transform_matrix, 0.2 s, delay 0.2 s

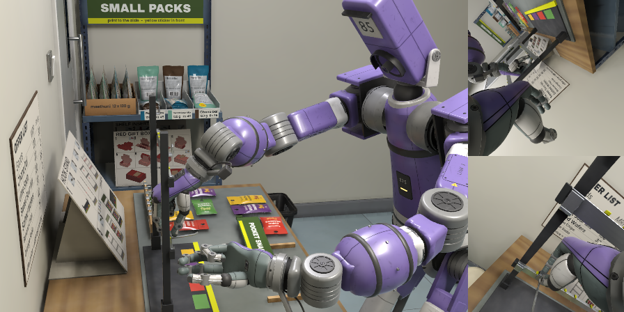R 703 -2 201, 4 -2 -100, 96 -29 5, 0, tips 15 37 124, 16 58 125, 7 45 63, -10 43 56. L 766 268 252, 99 -11 11, 10 99 11, 40, tips 15 -19 125, 24 -74 125, 7 -74 125, -10 -40 66. Base. Camera 1110 1102 757, -43 -85 -31, -89 45 2
right matrix: 0.288 0.957 0.044 0.703 0.958 -0.287 -0.020 -0.002 -0.007 0.048 -0.999 0.201; gripper: 0.000; thumb: 0.015 0.037 0.124; index: 0.016 0.058 0.125; middle: 0.007 0.045 0.063; ring: -0.010 0.043 0.056
left matrix: 0.124 0.097 0.988 0.766 0.094 0.990 -0.109 0.268 -0.988 0.106 0.113 0.252; gripper: 0.040; thumb: 0.015 -0.019 0.125; index: 0.024 -0.074 0.125; middle: 0.007 -0.074 0.125; ring: -0.010 -0.040 0.066
base: 0.000 0.000 0.000

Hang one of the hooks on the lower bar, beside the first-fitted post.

right matrix: 0.288 0.957 0.033 0.702 0.958 -0.288 -0.015 -0.001 -0.005 0.036 -0.999 0.195; thumb: 0.017 0.048 0.121; index: 0.018 0.048 0.122
left matrix: 0.123 0.097 0.988 0.766 0.094 0.990 -0.109 0.267 -0.988 0.106 0.113 0.252; thumb: 0.014 -0.019 0.124
